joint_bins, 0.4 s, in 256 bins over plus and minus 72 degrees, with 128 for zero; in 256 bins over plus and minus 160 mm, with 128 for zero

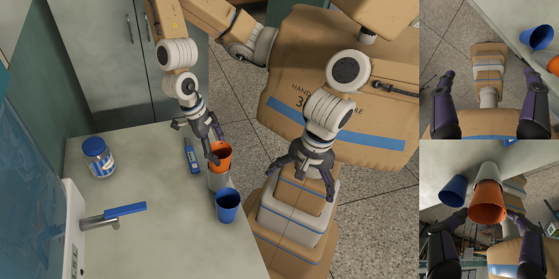R joints -27 134 19 137 -29 30 -32, 246 -249 174, -15 40 -90, -94 -34 0, 64, tips 0 -44 146, 0 37 146. L joints 124 -11 -94 95 -76 31 -71, 284 -14 221, 0 0 -100, 0 -100 0, 126, tips 0 75 146, 0 -74 147. Torso joints 501. Camera 732 -6 796, -59 -34 -73, -50 87 0

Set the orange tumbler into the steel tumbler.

120 128 127 128 130 121 125 117 128 121 129 128 138 130 128 128 128 128 128 128 128 255 128 128 128 128 128 128 128
